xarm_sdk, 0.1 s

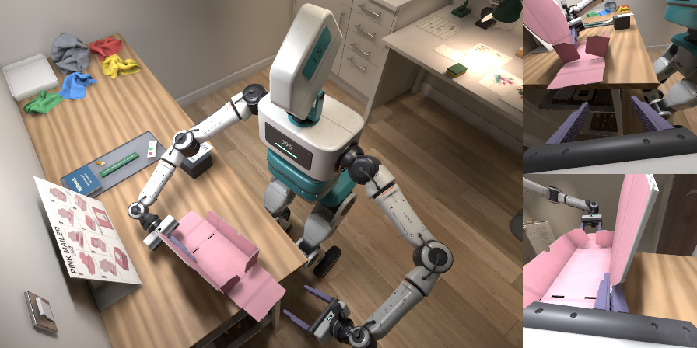R 581 -57 39, -10 93 -35, 98 4 -17, 3. L 424 309 23, 2 -82 -57, -100 -2 0, 97. Base. Camera 701 454 1157, -41 -43 -81, -70 72 -3
right.set_servo_cartesian([581.1, -56.7, 39.3, -153.5, -67.0, 67.8])
right.set_gripper_position(18)
left.set_servo_cartesian([424.0, 308.7, 23.3, -179.6, -55.1, -89.3])
left.set_gripper_position(642)
base.move(0.0, 0.0, 0.0)

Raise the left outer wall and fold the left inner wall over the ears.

right.set_servo_cartesian([581.1, -56.6, 38.8, -153.7, -67.6, 68.0])
right.set_gripper_position(0)
left.set_servo_cartesian([424.7, 307.9, 23.4, -180.1, -54.7, -88.9])
